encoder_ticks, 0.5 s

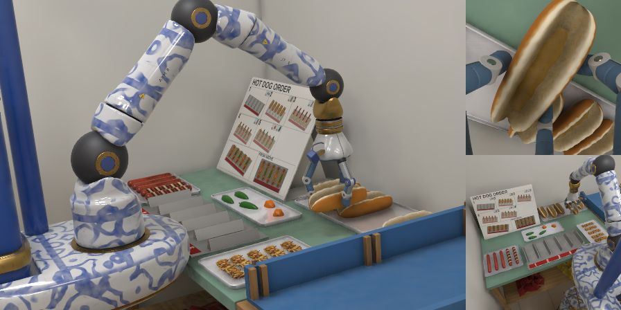R joints -1 37 -8 92 5 51 -101, 566 -46 81, 1 -1 -100, -4 100 -1, 60, tips 0 -41 147, 31 20 146, -31 20 146. Torso joints 547. Base. Camera -298 -1445 609, 40 89 -24, 90 -43 -9
2037,2468,1955,3094,2109,2630,895,60,0,-41,147,31,20,146,-31,20,146,547,0,0,2048

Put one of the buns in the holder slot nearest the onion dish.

1962,2305,1960,3375,2087,2517,979,46,0,-36,146,30,17,146,-30,17,146,547,0,0,2048
